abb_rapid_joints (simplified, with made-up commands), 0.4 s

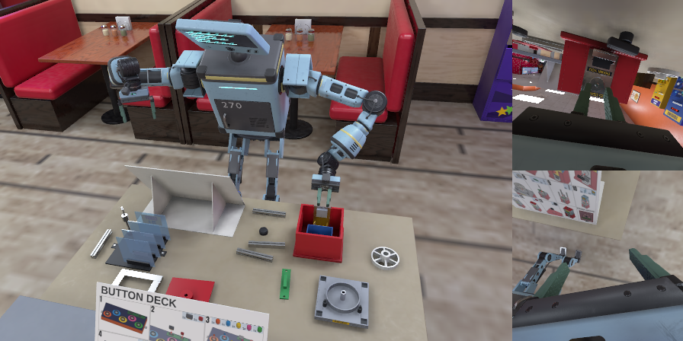R joints 104 80 -48 127 103 -106 23, 374 -372 346, 16 7 -98, 42 -91 0, 110. L joints 69 80 -94 118 -48 -50 -52, 485 412 91, 97 1 -26, -1 100 -2, 24. Torso joints 417. Base. Camera 1639 465 1074, -78 -21 -58, -23 97 -5
T_ROB_R: MoveAbsJ [104.0,80.4,-48.5,126.7,102.9,-105.9,23.3], v10, fine, tool0;
T_ROB_R: g_MoveTo 110.0;
T_ROB_L: MoveAbsJ [69.4,80.5,-93.9,118.3,-48.2,-50.3,-52.3], v10, fine, tool0;
T_ROB_L: g_MoveTo 24.0;
Set_torso [416.5];
Set_base [0.0,0.0,0.0];

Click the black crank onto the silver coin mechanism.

T_ROB_L: MoveAbsJ [68.6,81.7,-94.1,119.9,-49.0,-51.2,-52.1], v30, fine, tool0;
